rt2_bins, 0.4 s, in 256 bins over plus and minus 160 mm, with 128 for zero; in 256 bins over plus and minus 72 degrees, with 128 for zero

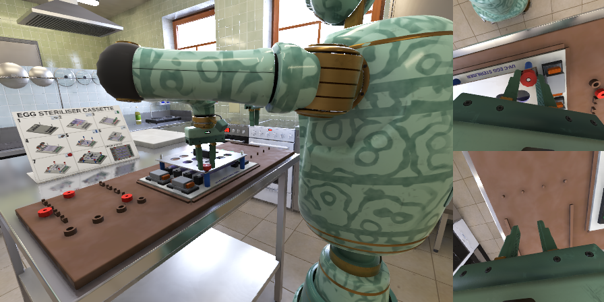R 519 -336 164, 0 0 -100, 0 100 0, 34. L 408 149 103, 0 0 -100, 46 89 0, 29. Base. Camera -41 636 323, 58 -77 -26, -80 -60 -3

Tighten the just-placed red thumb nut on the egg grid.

0 128 128 128 128 128 128 177 128 128 128 128 128 44 255 128 128 128
